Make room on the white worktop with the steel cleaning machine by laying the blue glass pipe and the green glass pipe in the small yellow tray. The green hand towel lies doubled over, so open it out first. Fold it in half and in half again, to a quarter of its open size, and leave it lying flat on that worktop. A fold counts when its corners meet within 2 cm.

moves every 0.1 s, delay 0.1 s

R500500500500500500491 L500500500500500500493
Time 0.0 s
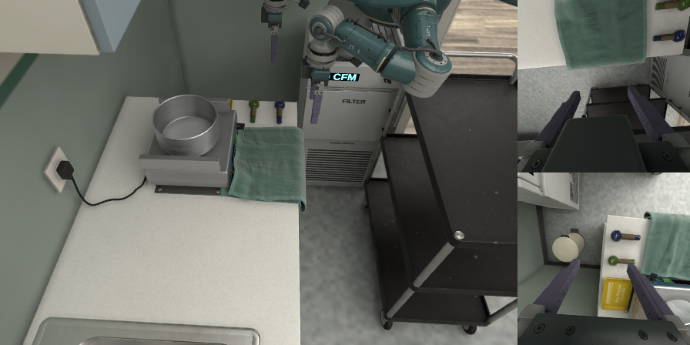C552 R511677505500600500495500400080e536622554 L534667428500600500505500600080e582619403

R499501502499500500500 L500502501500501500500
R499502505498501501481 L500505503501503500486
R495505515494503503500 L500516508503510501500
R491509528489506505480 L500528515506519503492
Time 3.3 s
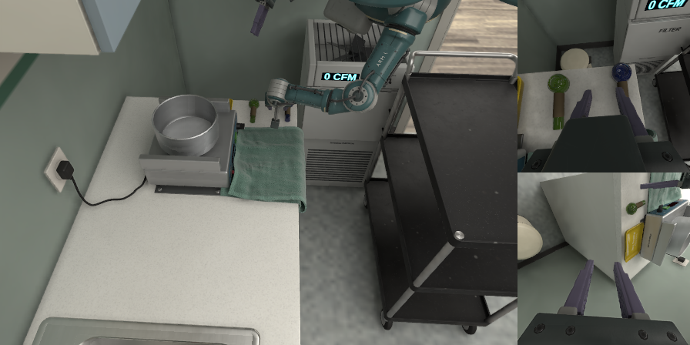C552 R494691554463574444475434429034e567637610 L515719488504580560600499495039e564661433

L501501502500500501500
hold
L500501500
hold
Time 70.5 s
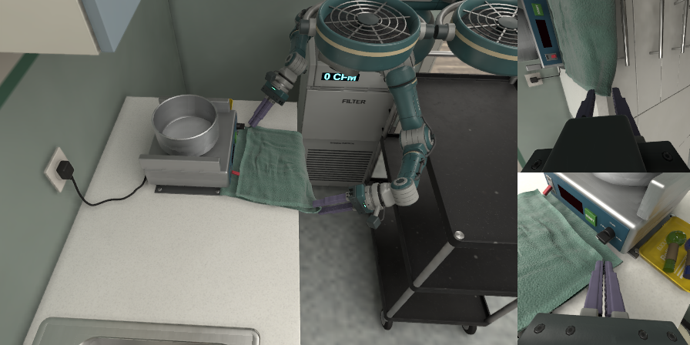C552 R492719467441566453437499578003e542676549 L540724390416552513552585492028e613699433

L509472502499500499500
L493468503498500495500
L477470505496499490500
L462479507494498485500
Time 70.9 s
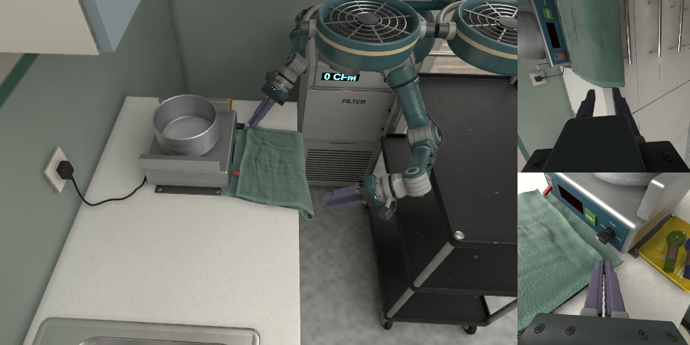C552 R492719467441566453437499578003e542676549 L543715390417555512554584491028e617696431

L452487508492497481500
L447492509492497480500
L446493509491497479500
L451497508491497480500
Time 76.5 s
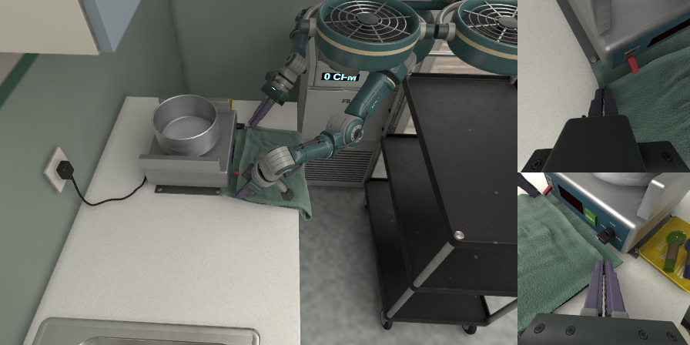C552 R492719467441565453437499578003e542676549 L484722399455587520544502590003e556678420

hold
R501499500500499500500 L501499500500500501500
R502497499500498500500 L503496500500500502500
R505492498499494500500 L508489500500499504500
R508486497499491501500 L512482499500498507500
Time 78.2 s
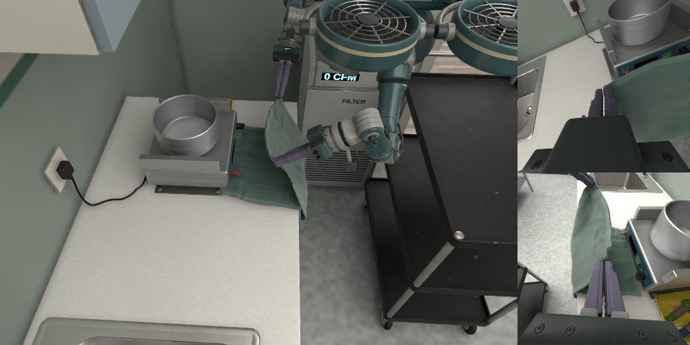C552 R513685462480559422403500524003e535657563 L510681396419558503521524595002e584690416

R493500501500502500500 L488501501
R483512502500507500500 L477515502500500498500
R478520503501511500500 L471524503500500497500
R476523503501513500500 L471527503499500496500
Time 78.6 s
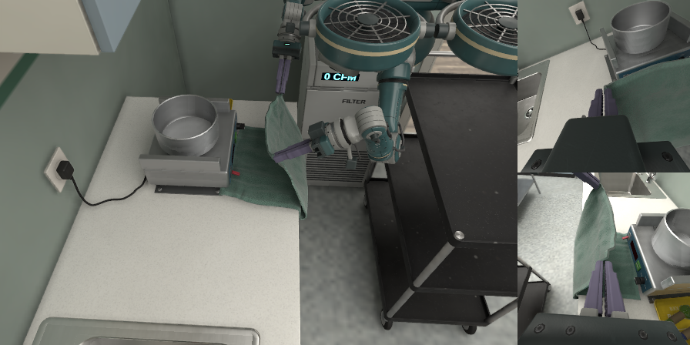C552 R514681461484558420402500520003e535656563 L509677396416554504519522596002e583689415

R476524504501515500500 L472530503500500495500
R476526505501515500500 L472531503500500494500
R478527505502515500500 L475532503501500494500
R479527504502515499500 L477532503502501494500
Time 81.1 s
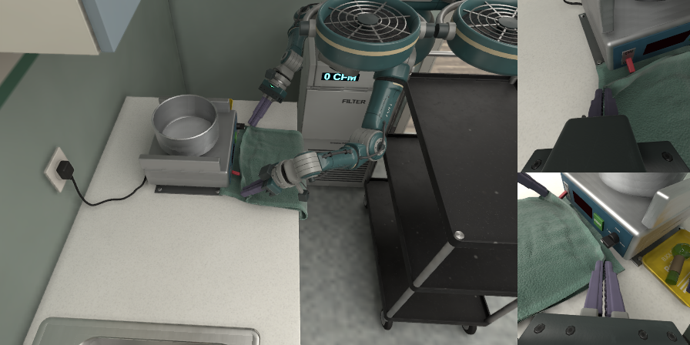C552 R492718466445561443428500569003e541677553 L487719399434573518530503595002e572689418

R490505504499502501500 L486505502502501499500
R488503503 L483503502
R488502503 L482502502501500500500
R489501503 L482501502
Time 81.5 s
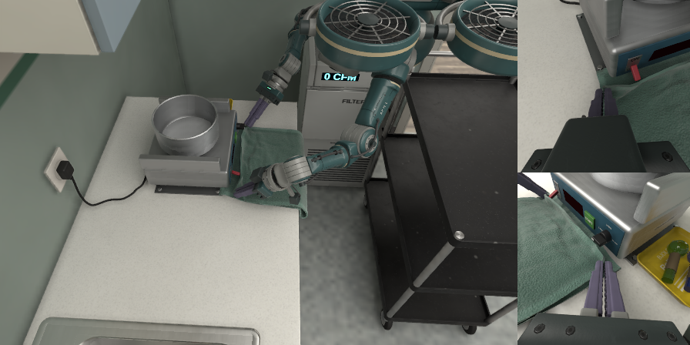C552 R488720467442559443430500571003e542678553 L482721400435573522531499595002e565686419

R490501503 L484502502
R493501501 L489501502
R496501501 L494500501
hold
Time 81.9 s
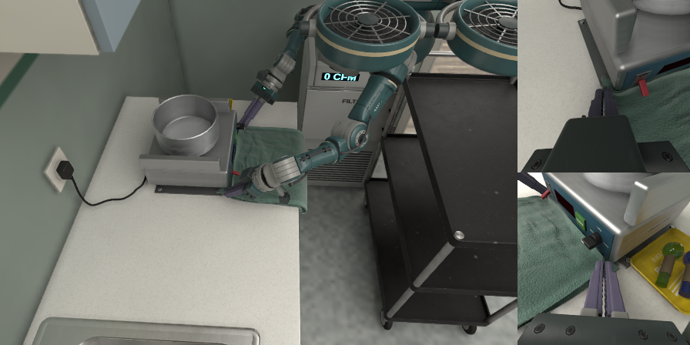C552 R485721468442559443430500571003e542677553 L476721400435573522531499595002e559682420

L499500500
hold
R500500500
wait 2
L501500500
R502500500 L502500500
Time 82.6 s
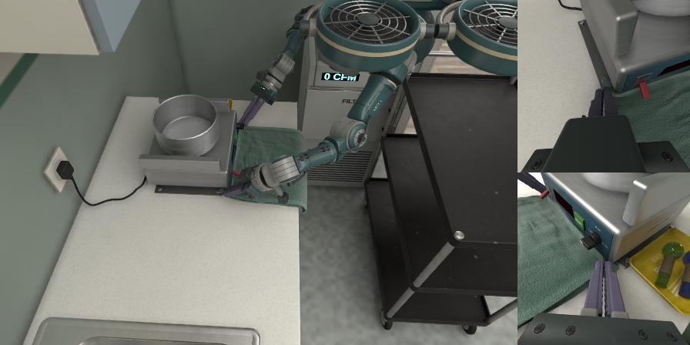C552 R484721468442559443430500571003e542678553 L475721401435573522531499595002e559682420

R505501499 L506501499
R509501499e500500503 L511501499
R512501498 L517501498
R515499497 L521499498
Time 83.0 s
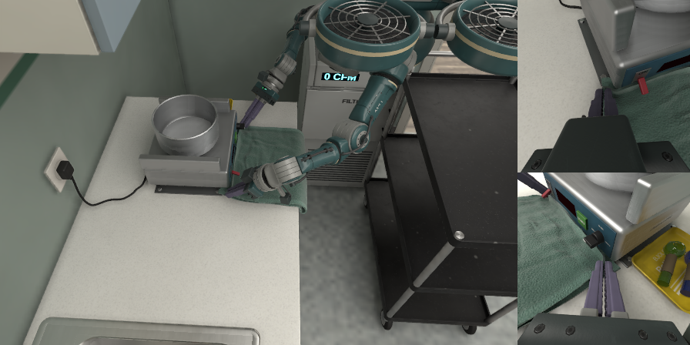C552 R486721468442559443430500571003e542678553 L477722400435573522531499595002e561684420

R518495496500499500500 L525495497
R520489495500498500500 L528489497499500501500
R519481495501495499500 L527480497498499502500
R518474494502491498500 L525471497497498504500
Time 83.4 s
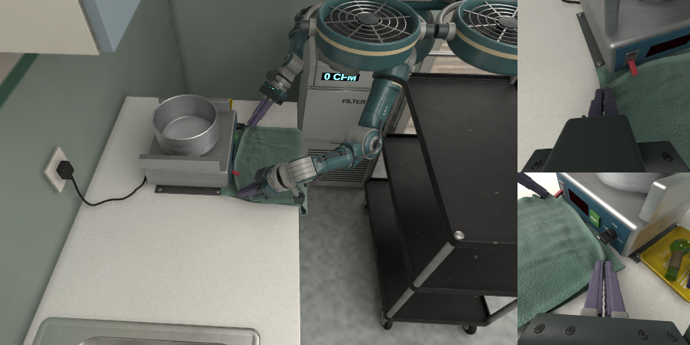C552 R493719467443559443429499570003e542679554 L487719399434572521531500595002e571688418

R518467495502487499500 L521462497495497506500e522507499
R520462494501484499500 L521457497493497508500
R522460494500482499500 L522453497492496509500
R523458493499480500500 L524451496491495510500
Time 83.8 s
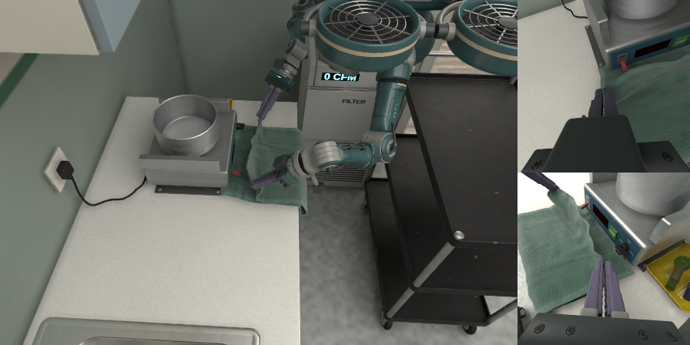C552 R500707465453561436419499558003e538671558 L496706398428568514527509596002e581690417

R524458494499480500500e494470511 L525450496491495510500
R524460494498480500500e496472509 L524452496493496510500
R522462494498482500500 L522453495496498510500
R521465495497484501500 L521456495498499509500
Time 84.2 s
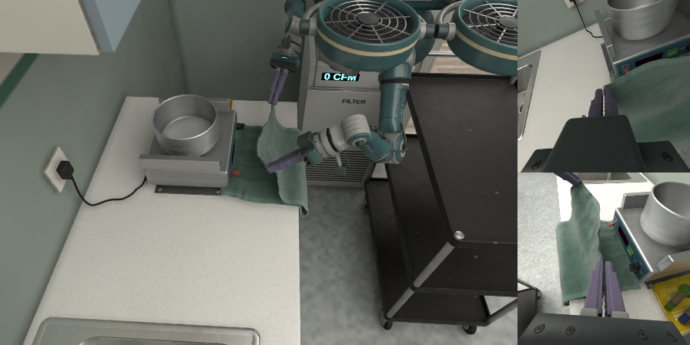C552 R510690462472560425406500535003e536659562 L506686396419559501518523595002e587691417

R519469496497486501500 L518461496499500508500
R515475497497489500500 L513467497500500507500
R502487499499496500500 L498484499
R489501501501503500500 L484501501
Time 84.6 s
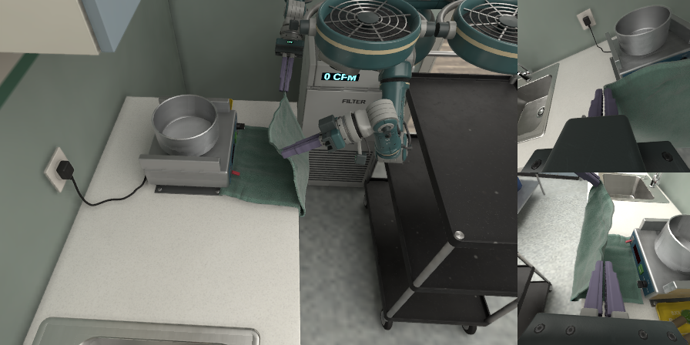C552 R517678460487557419401499516003e535654563 L514670395413549499515527595002e587688415

R479513502502510500500 L472516503500500499500
R474519503502514499500 L467523504500500497500
R473523504501515499500 L466528504500500496500
R473525505501515500500 L468531504500500495500
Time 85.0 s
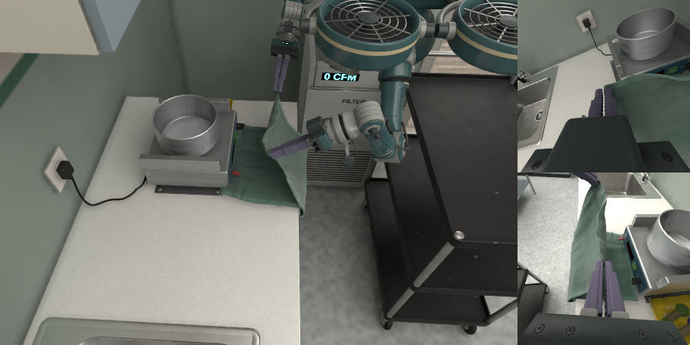C552 R511681461479558422403500525003e535654562 L505674396414550500515527595002e585688415

R474528506502516500500 L470533504501500494500
R475530506502516499500 L471535504502501493500
R477530506502515499500 L474535504504502492500
R480531506501514500500 L479537503505503492500
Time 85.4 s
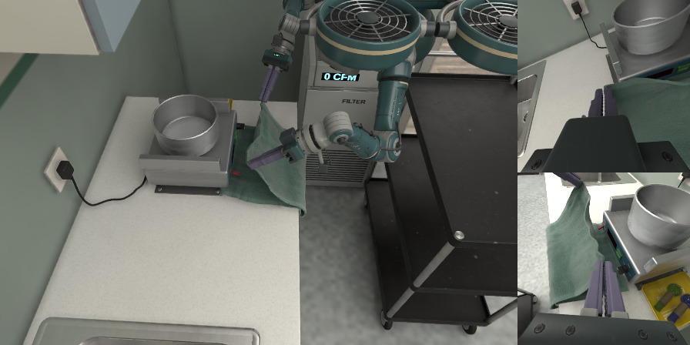C552 R500692463464560429411500545003e536659560 L492687397418557501518524595002e581687415

R485530505501512500500 L488537502507504491500
R491531503501510500500 L497538502508504491500
R495531502500509500500 L503537501508503492500
R498531502500508500500 L506537501506503493500
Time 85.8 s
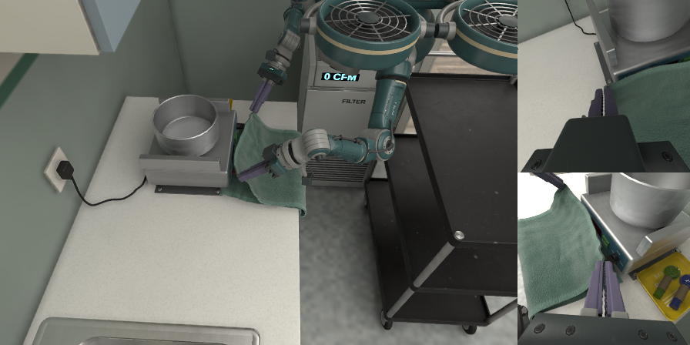C552 R494704465453561437420500560003e537666557 L487702398426566511525513596002e576686415

R500529502500507500500e505516495 L506534501504502494500
R500525501500506500500 L504529500502501495500
R500518501 L502520500501500496500
R500510501 L501511500
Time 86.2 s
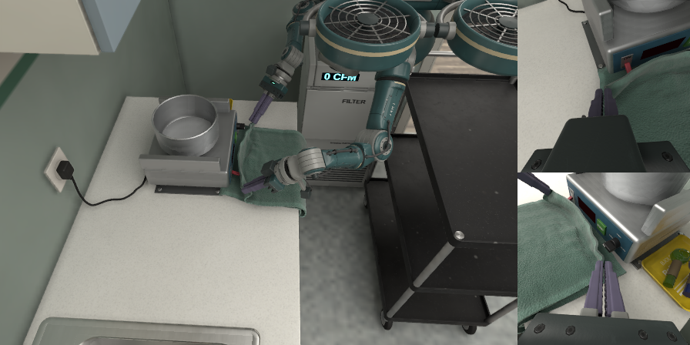C552 R493716466447561442426500567003e539673554 L489716399432571517529504596002e575688416

R500504500500501500500 L500504500
hold
L500500500
hold
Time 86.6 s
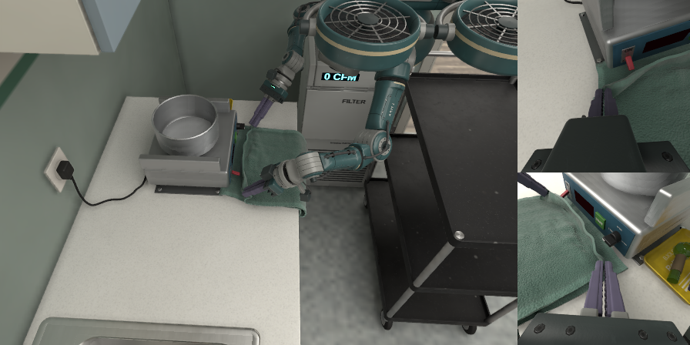C552 R493718466445561443427500569003e540675554 L489719399433572517529504596002e575688416

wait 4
R499501501 L499501500
R497502501 L496502501500501500500
R495503502 L493503501
R494503502 L492503501
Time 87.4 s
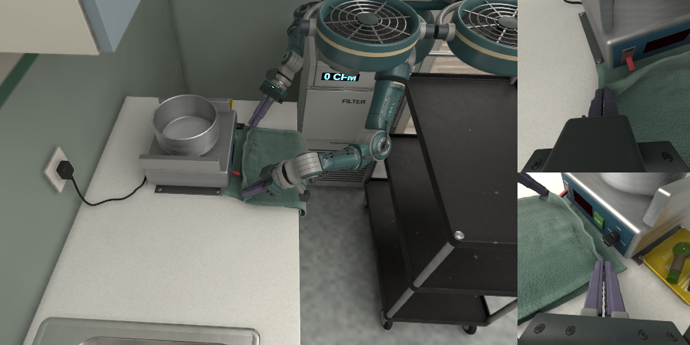C552 R492719466445561443427500569003e540675554 L488719399433572518530504595002e575688416

R494503502 L492503501501500499500
R493502502 L491503501
R493501502500501500500 L489502501502501499500
R493501502499501501500 L489501501
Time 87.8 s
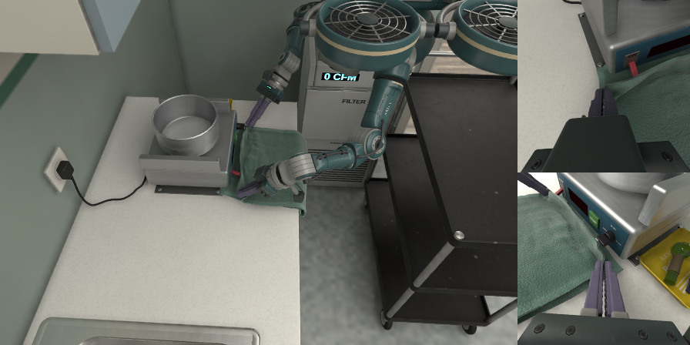C552 R490720467446561443427500569003e540675553 L485720399434573519530502595002e571687417

R494501501499501501500 L491500501
R496500501 L494501501501500500500
R498500501 L497501500
hold
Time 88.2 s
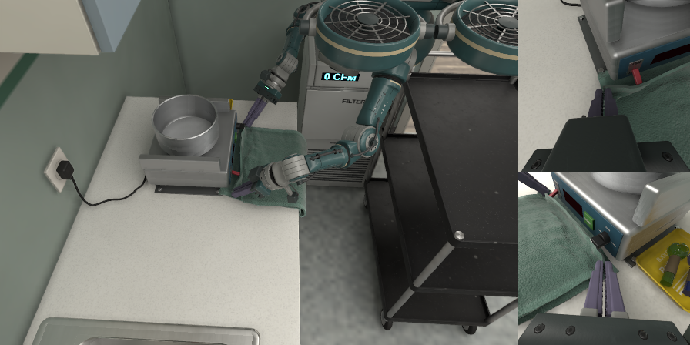C552 R488720467444560443428500569003e540675553 L481721400435573521531500595002e567685417

hold
hold
R500500501
R500500502
L501500499
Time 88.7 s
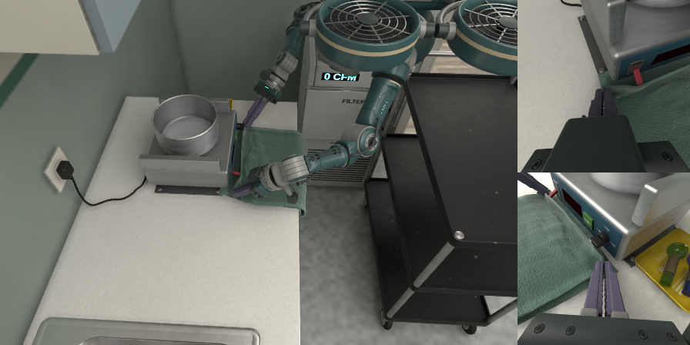C552 R488720468444560443428500570003e540675553 L481721400435573521531500595002e566685417

R500501502 L502501498
L502501497
L502501498
L502500499
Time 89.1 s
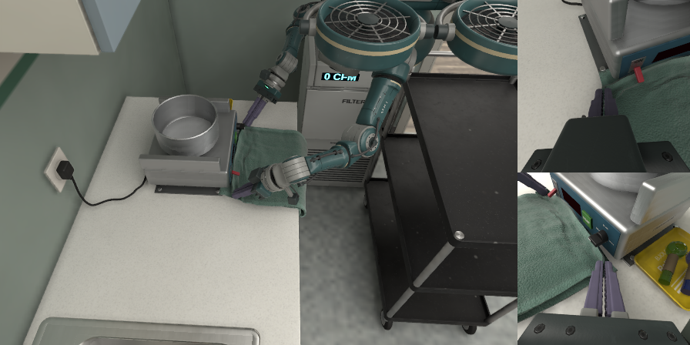C552 R488720468444560443428500570003e540675554 L482721399435573521531500595002e566684417

hold
hold
L500501500
hold
hold
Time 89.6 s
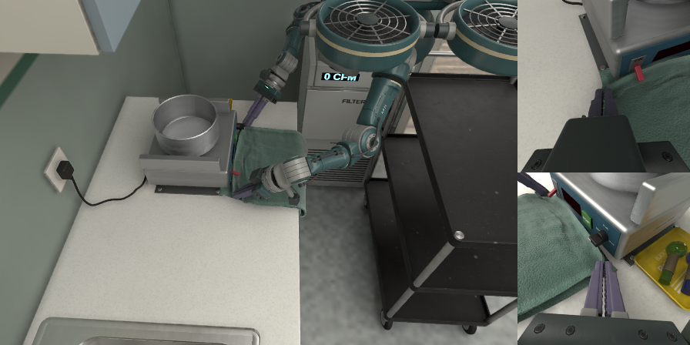C552 R488720468444560443428500570003e540675554 L482721399435573521531500595002e567685417

L500500500
hold
R499500501 L499500500
R498500501 L496500500
R496500501 L493500501
R495500500 L490499502
R495500500500501501500 L490499503
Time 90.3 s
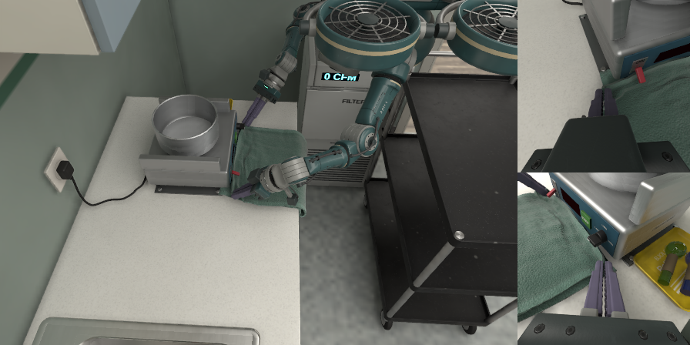C552 R487720468444560443428500570003e540675554 L481721399435573521531500595002e565684417

R495500500 L490499503
R495500501499502501500 L491499504501500500500
R496500500 L492499503
L495500502
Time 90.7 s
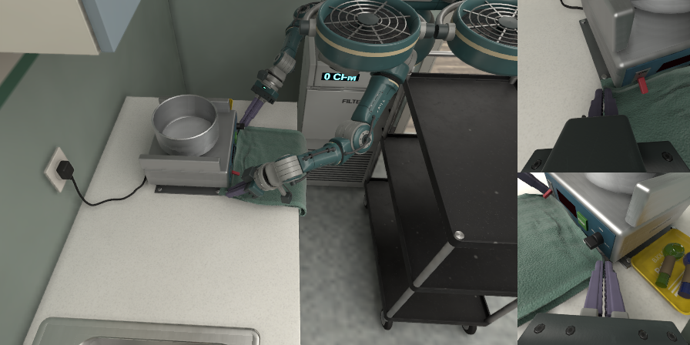C552 R485720468443559443429499570003e541675553 L477721400435573521531500595002e561682419

R499500500
hold
hold
hold
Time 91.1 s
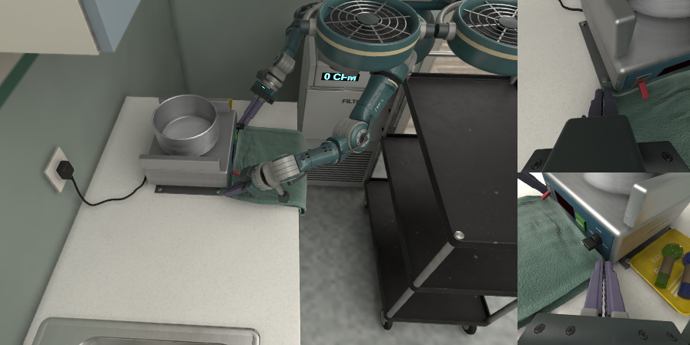C552 R485720468443559443429499571003e541675553 L476721400435573521531499595002e560682419

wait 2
L499500500
L498500501501500500500
L497500501
L496500501501500499500
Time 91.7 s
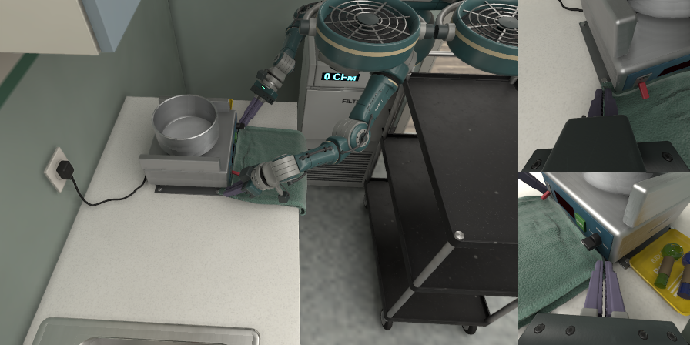C552 R484720468442559443429499571003e541675553 L475720400435573522531499595002e560681419

L496500501
L497500501501499500500
hold
hold
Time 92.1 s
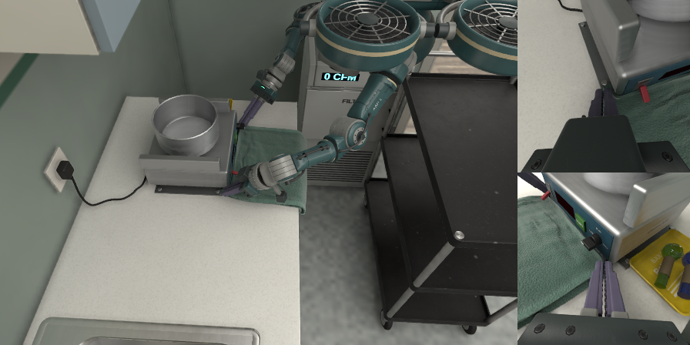C552 R485720468442559443429499571003e541675553 L474721401435573522530498595002e558680420

hold
R500500500500500500513
hold
hold
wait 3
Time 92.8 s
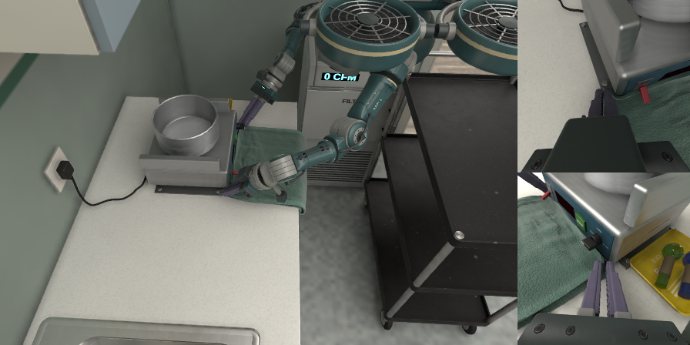C552 R485720468443559443429500571007e541675553 L474721401435573522530498595002e558680420

L500500500500500500510
hold
L499500499
R500499500 L499500497
R500499501 L499500497
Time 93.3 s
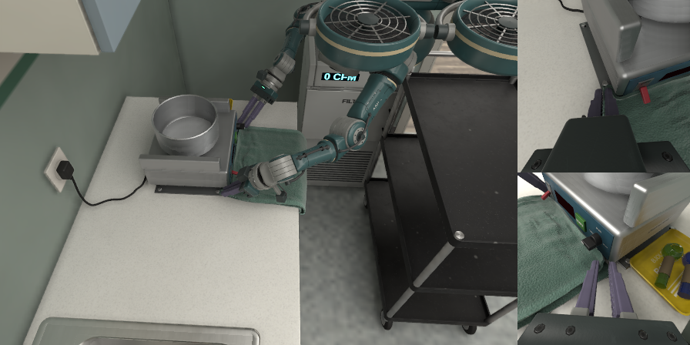C552 R485720468443559443429500571016e541675553 L474721401435573522530498595008e558680420

R500498501 L499499498
R501498504 L500498499
R503496506 L500497499
R506494509500500500504 L502496499500500500503
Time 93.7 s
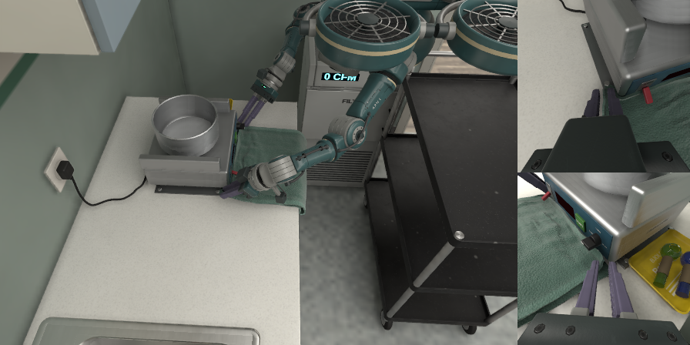C552 R485720469443559443429500571016e541675554 L474720400435573522530498595012e557679420

R509491510 L504492499
R511488511 L507488497499501501507
R512487511 L510484495498503502500
R510488509 L513482492497504503500
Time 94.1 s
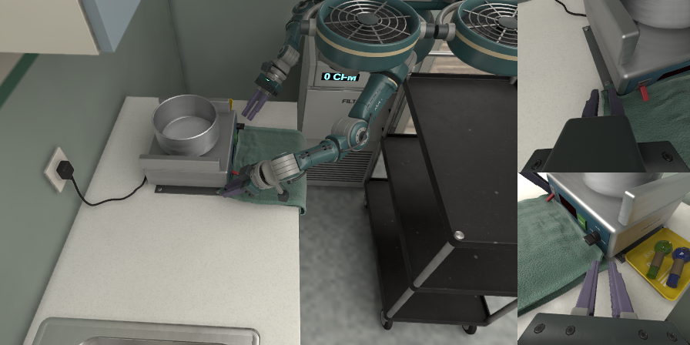C552 R489716473442559443429499571019e540675559 L475716399434572522531499595019e559679418

R507492506 L514482492496505503500
L512485493496504503500
R501499501 L508491496498503502500
L504496498
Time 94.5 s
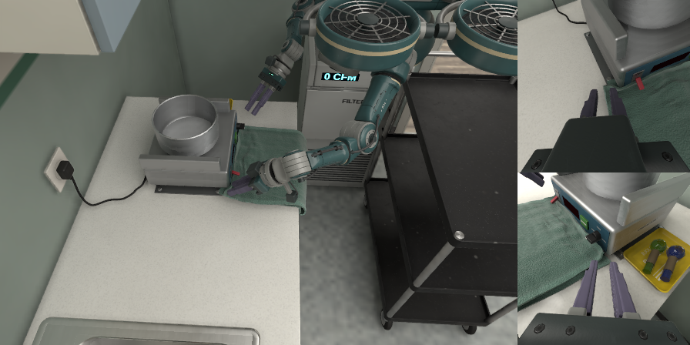C552 R491713476442559443430499571020e539674563 L480710396433570522536505593019e564679415

hold
hold
R500500499500499500494
R499500497499496500489
R498501493499490500500
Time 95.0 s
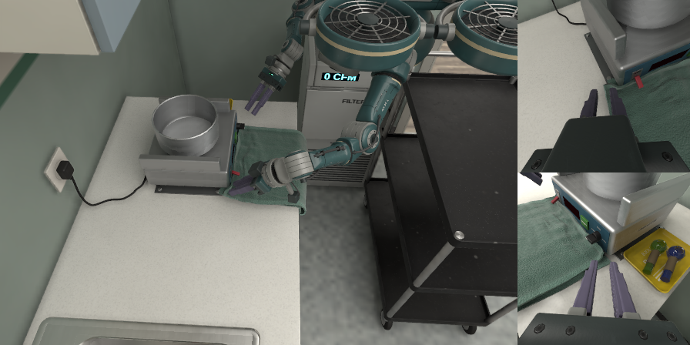C552 R491713475443559443429500570020e539674563 L481709396433570523537505593019e565679415

R496501489499485501481
R496500487499482501500e493479496
R496500488499482500500e493477492
R495500490500483500500e495482488
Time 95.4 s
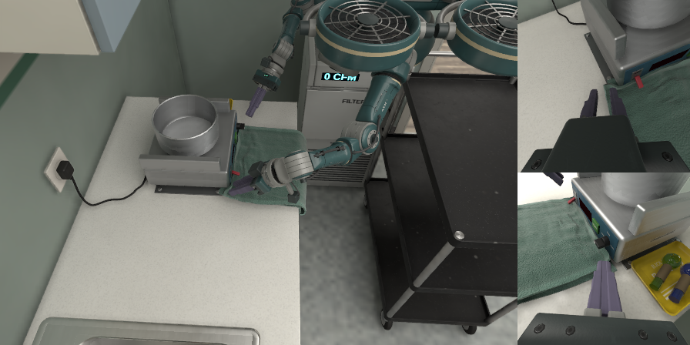C552 R490713471456558431416500554000e538670563 L481709396433570523537505593019e565679415

R495500490499485501500
R495501490499486501500
R496504491499489501500
R498509492499492500500
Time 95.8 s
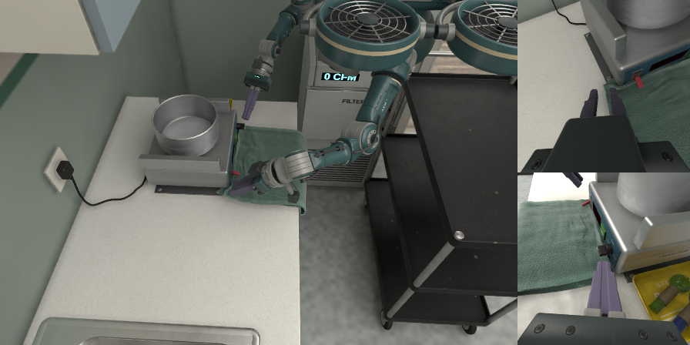C552 R487713467470557423407500536000e537666558 L481709396433570523537505593019e565679415

R499513494
R498515496500498500500
R498514497
R497512498
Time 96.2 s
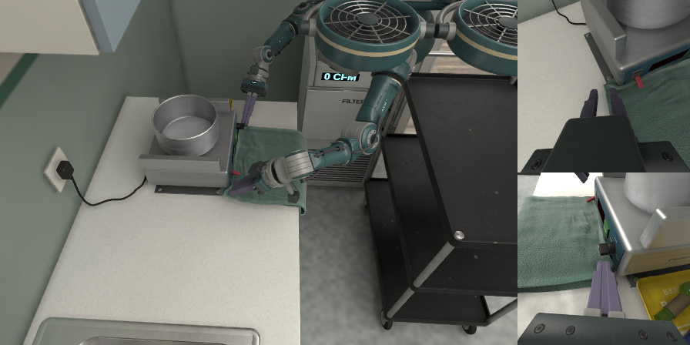C552 R486718465474556421405500531000e540672552 L481709396433570523537505593019e565679415

R498509498
R499505499
hold
R500501501
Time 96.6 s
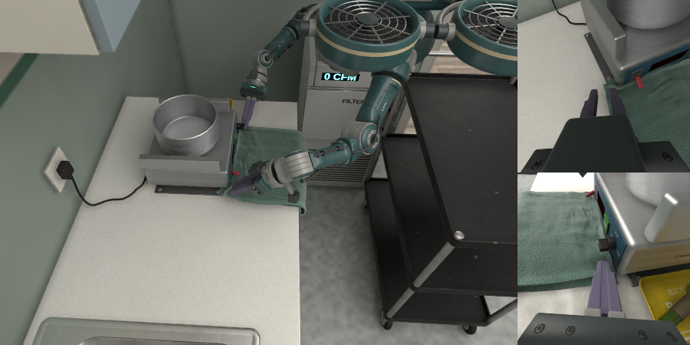C552 R486721464474556421405500531000e541674548 L481709396433570523537505593019e565679415

R501501502
R503500504
R504500505
R505500505
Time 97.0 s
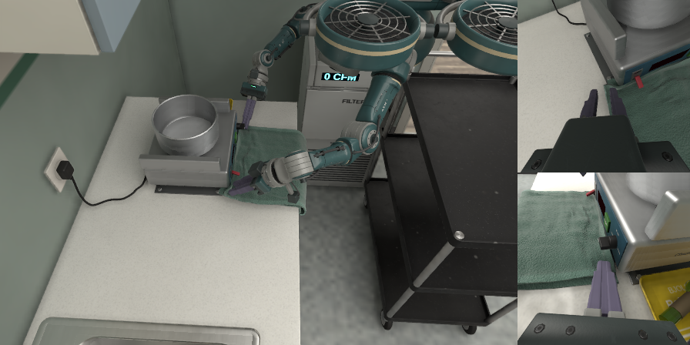C552 R487721465474556421405500531000e541675550 L481709396433570523537505593019e565679415

R504500504
hold
hold
hold
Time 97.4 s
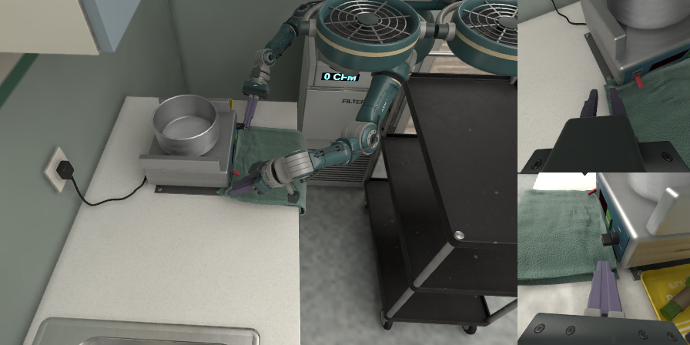C552 R488721467474556421405500531000e540674553 L481709396433570523537505593019e565679415

L500501500500500500490
L499502500501499500480
L498506501502497501500
L497509502503496501500
L497513503503496501500
